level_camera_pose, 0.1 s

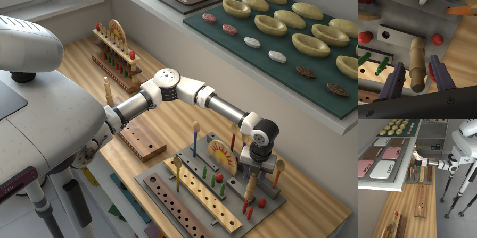R 262 951 706, 0 100 0, 93 0 -38, 42. Base. Camera 1101, 0 69 72, 100 0 0
R566738427500600500593500462042 B500500500

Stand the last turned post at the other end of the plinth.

R566740427500600500593500462042
